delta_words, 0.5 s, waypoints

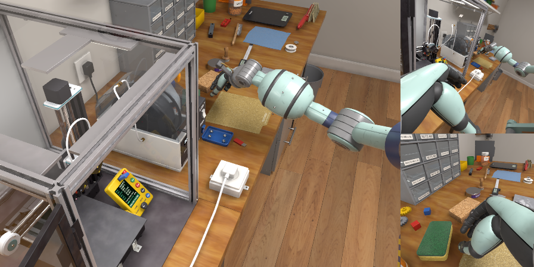R 49 729 1047, -54 83 14, 24 -1 97, 14, tips 15 32 124, 24 62 126, 6 62 125, -10 40 66. L 22 535 186, 67 65 36, 46 2 -89, 96, tips 15 12 123, 21 -106 124, 4 -106 125, -13 -107 122. Camera 812, 0 66 75, 100 0 0

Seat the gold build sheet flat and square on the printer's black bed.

R left 28 down 41 away 13 tipaway 2 cw 1 tipright 2 open 1t500500500i500500500m500500500r500500500 L right 0 tipaway 0t500500500
